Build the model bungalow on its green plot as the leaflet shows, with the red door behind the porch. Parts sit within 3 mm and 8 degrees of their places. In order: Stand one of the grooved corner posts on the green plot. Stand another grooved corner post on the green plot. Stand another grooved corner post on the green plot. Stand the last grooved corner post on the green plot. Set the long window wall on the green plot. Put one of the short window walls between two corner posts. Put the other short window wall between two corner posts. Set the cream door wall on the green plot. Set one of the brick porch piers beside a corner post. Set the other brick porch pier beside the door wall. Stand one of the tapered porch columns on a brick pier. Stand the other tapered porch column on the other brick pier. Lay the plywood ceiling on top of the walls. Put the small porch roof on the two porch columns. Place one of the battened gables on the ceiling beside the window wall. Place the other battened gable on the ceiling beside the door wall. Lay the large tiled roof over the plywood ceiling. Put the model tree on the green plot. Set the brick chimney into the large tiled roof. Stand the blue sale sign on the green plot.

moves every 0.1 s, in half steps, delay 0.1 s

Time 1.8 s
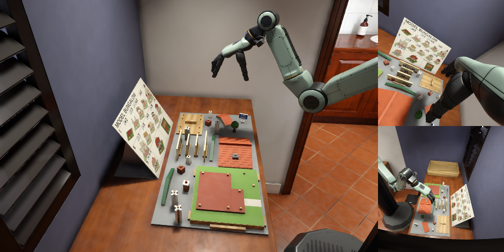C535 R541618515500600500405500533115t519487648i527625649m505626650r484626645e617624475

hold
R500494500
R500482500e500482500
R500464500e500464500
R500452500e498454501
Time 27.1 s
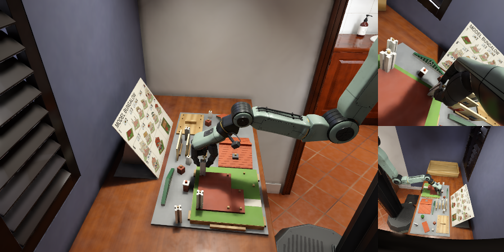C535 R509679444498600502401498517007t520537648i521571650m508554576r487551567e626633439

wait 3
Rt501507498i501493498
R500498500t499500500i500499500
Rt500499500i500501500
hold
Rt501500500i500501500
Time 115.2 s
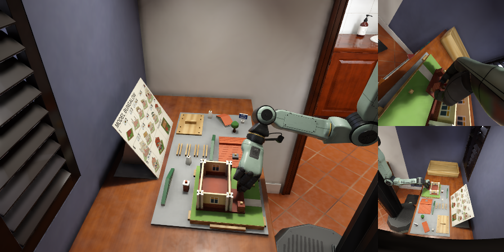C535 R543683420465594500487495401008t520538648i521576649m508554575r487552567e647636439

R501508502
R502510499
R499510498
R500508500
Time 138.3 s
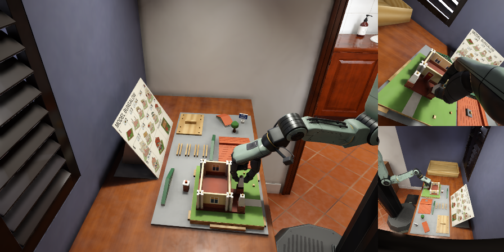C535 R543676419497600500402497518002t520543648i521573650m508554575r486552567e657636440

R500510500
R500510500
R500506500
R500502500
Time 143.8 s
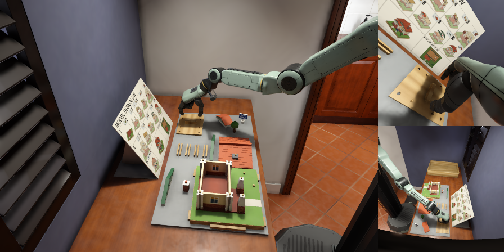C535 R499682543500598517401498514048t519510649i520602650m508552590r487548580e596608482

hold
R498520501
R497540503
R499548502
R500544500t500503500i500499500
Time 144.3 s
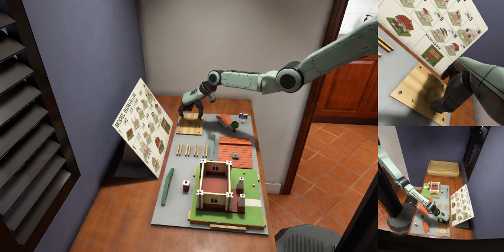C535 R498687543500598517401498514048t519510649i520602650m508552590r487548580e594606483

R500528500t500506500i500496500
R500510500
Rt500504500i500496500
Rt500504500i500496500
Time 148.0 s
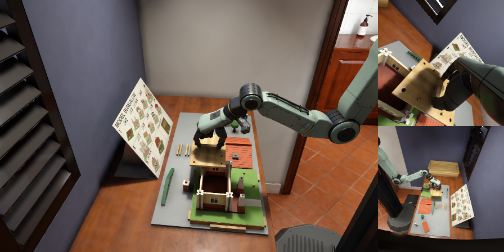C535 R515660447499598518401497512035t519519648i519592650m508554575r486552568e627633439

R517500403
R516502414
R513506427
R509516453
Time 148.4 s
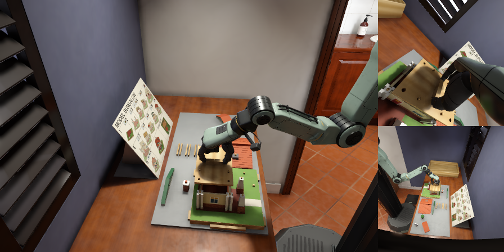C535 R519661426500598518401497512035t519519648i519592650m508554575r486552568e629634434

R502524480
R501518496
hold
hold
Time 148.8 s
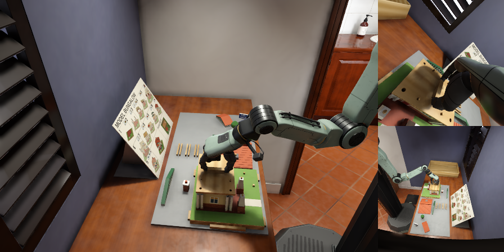C535 R520665422500598518401498512035t519519648i519592650m508554575r486552568e630634433

R500498500
hold
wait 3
R501500502498502499500
R499504502498504499500
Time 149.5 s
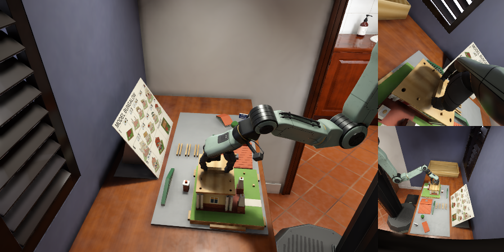C535 R520665422500598517401498512035t519519648i519592650m508554575r486552568e630634433

R499506502
R500506500
R502508499
R502508499
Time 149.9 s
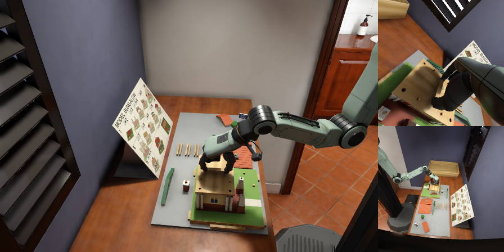C535 R519666422501599516401499513035t519519648i519592650m508554575r486552568e630634433

R500508500
R500508500
R500508500
R500506500
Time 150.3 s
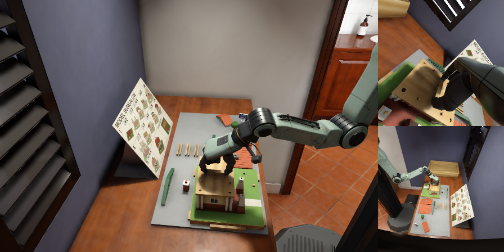C535 R520668422501599516401499513035t519519648i519592650m508554575r486552568e630634433

hold
hold
hold
hold
hold
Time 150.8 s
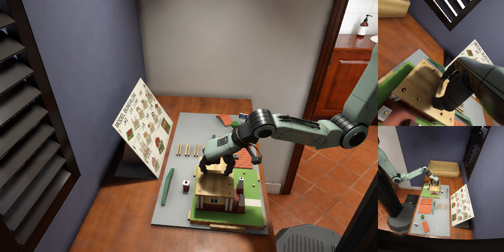C535 R520669422501599516401498513035t519519648i519592650m508554575r486552568e630634433

R501500502t500511499i501489499
R501498502t500502500i500498500
Rt500499500i500501500
hold
Rt500499500i500501500
hold
Rt500496500i500504500
Rt500493500i500508500m500499506r500498505
Rt500494500i500507500m500498509r501497508
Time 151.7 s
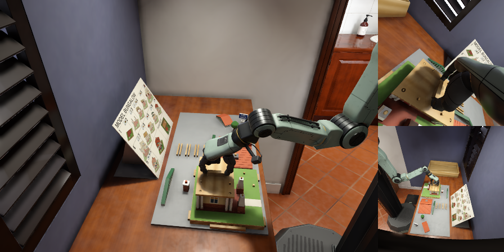C535 R520668422501599516401499513039t519516649i519595650m508554575r486552568e630634433

Rt500497500i500504500m500498509r501497508
R500496500m500500508r500499506
R500480500r500500504
R501466504t500503500i500498500m500501504r500500503
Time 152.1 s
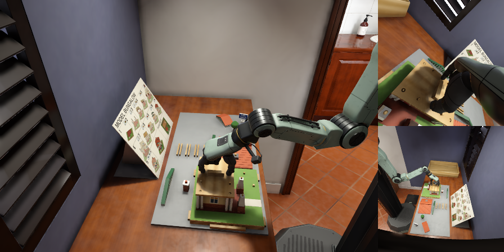C535 R520668422501599516401499513047t519510649i519602650m508551585r487548576e630634433

R504470528498496501500t500505500i500495500
R510482555498494501500
R516494581496492499500t500505500i500496500
R518500595496490499500t500501500i500499500
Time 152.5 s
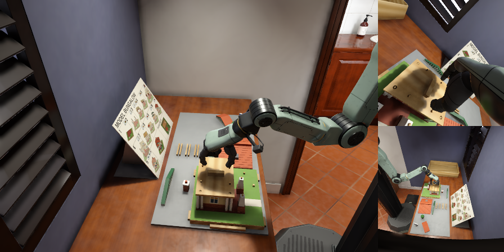C535 R521662428500599516401498511042t519514649i519598650m508552589r487548579e631634435

R517506599498490501500
R517510599498490501500
R519514597498490499500
R519516597498490499500
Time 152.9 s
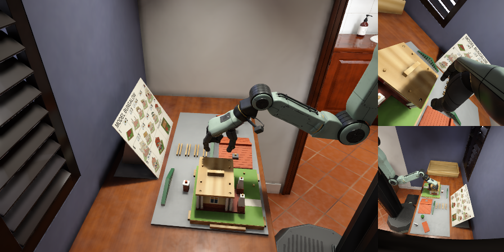C535 R525663450499599512400498503040t519516649i519597650m508552589r487548579e636635440

R517516599496490501500
R517516599496490501500
R517516599498490501500
R519518597498490499500
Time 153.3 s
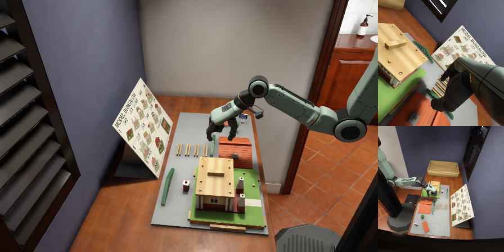C535 R529667471498600509400498494040t519516649i519597650m508552589r487548579e637635444

R519518597498490499500
R517516597498490501500
R517516597498490499500
R517516599498490499500
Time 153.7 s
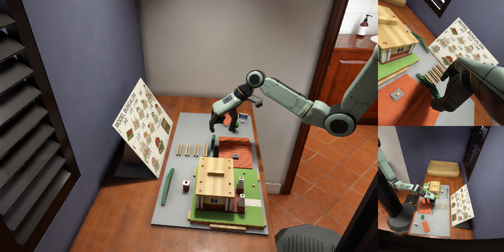C535 R533671493497600506401498486040t519516649i519597650m508552589r487548579e633634451

R517516599498490501500
R519518597498490499500
R519518597498490499500
R517516597498490499500
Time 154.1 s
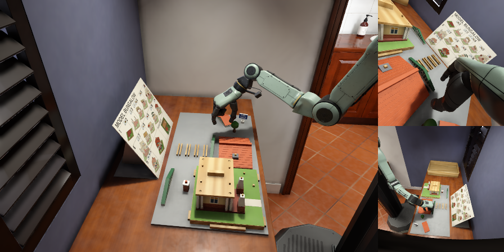C535 R537675515497600503402498478040t519516649i519597650m508552589r487548579e627630464

R517516597498490499500
R516518595499492498500
R517518589499492498500
R516514579498492501500
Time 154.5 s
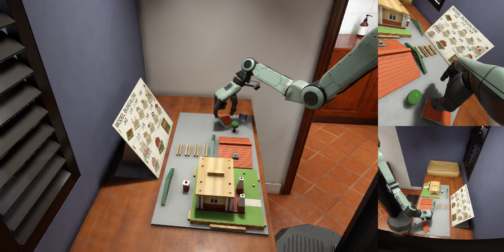C535 R541679536498600500404498470040t519516649i519597650m508552589r487548579e621622481

R513510563500494500500
R508506546500496500500
R503502522
R502500506502500499500
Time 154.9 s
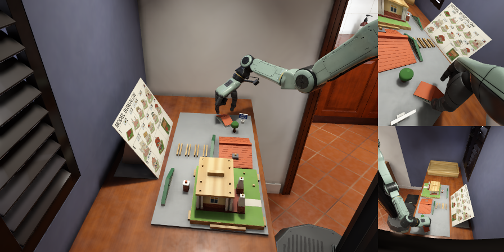C535 R543682550497600498406497465040t519516649i519597650m508552589r487548579e617612495

hold
hold
hold
hold
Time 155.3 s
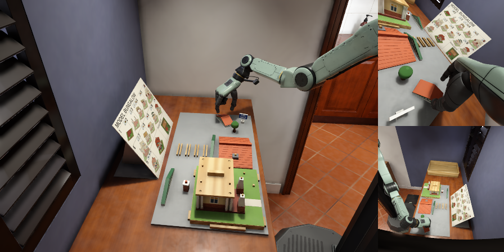C535 R544682551498600499406498465040t519516649i519597650m508552589r487548579e617612495

hold
R498520501
R497540503
R496548501
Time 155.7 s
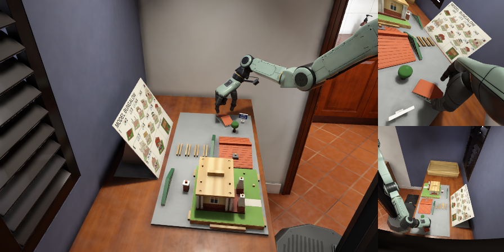C535 R544683551498600499406498465040t519516649i519597650m508552589r487548579e616611496

R500546500500498500500t500501500i500498500
R500528500t500505500i500495500
R500510500
R500502500i500495500
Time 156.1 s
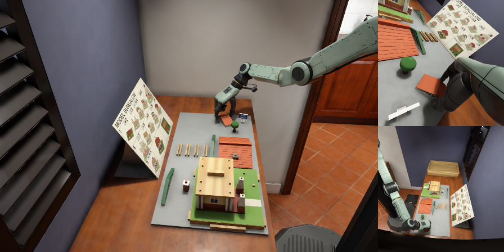C535 R543693552498600499407498464038t519517649i519595650m508552589r487548579e614607499

Rt500504500i500495500
Ri500495500
Rt500504500i500495500
Rt500499500i500499500
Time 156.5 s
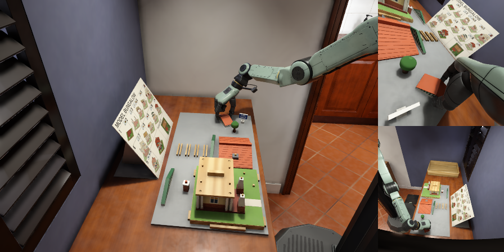C535 R543693552498600499407498465030t519522649i519589650m508552589r487548579e614607499

Rt501505499i501494499m500500499r500500499
Rt501511498i502488498m500500496r500500497
Rt501516497i502485497r500500496
Rm500500496
Rt501515498i502484497m500500496r500500497
R500496500m500500496r500500497
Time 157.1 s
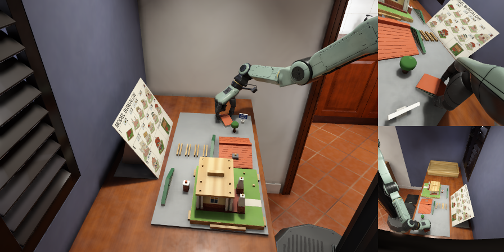C535 R543693552498600499407498465027t520523648i520587650m508552585r487548576e614607499

R500478500m500500496r500500497
R499458498t501516497m500500496r500501497
R501444489500502500500i501485497m500500496r500501497
R501436477
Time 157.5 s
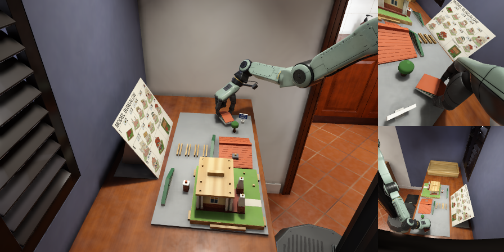C535 R543687551498600499406497465027t520523649i520587650m508552579r487549572e615609497

R500440460499504498500m500501497r500501497
R498450446498506499500
R499458435498506501500
R499466421500508500500i502485497m500501499r500502499
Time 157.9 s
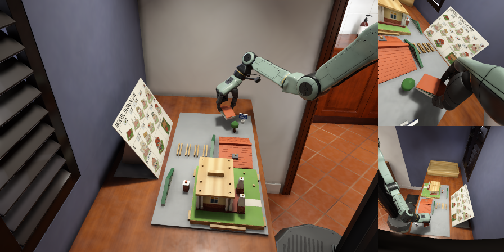C535 R543674542498600500405498468028t520523648i519587650m508553576r487550568e619618487

R499476406498510499500
R500482396498510499500
R499486392498510501500
R499486392498510501500
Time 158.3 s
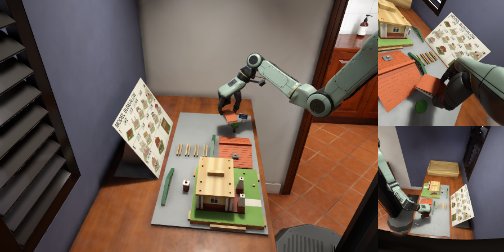C535 R543668521498600500403498476028t520523648i519587650m508554575r487552568e626627471

R499486394498510501500
R497486394498510501500
R499486394498510499500
R499486394499510498500
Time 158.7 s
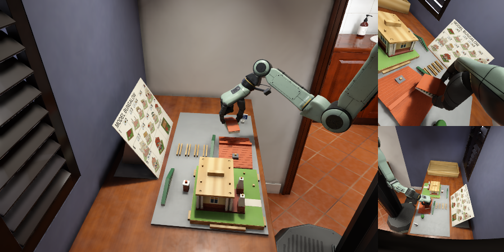C535 R543665498498600500401498484028t520523648i519587650m508554575r487552568e634633455

R499486394500510500500
R499486394498510501500
R499486394498510501500
R500486396498510501500
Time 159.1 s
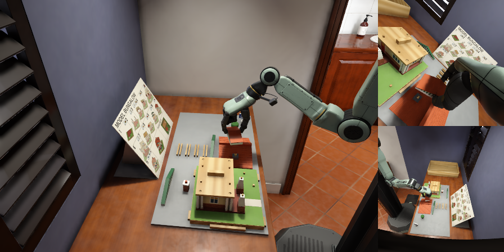C535 R542662474498600500400498492028t520523648i519587650m508554575r487552568e643636444

R500488396498510501500
R500490396498510501500
R500492398498510501500
R498496398498510501500
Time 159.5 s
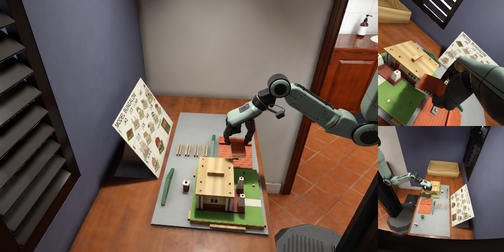C535 R542660450498600501400498500028t520523648i519587650m508554575r487552568e651636439

R498498398498508501500
R499500400498508501500
R499504400498510501500
R499506406498510501500
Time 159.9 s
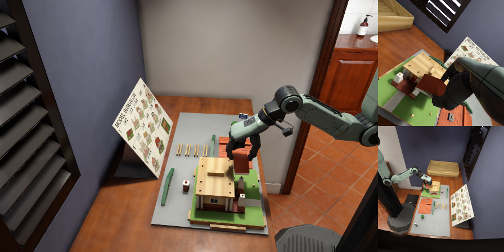C535 R542659428498600501400498508028t520523648i519587650m508554575r487552568e653636439

R500506416498508499500
R500512439498504499500
R499522469500502500500
R500520492
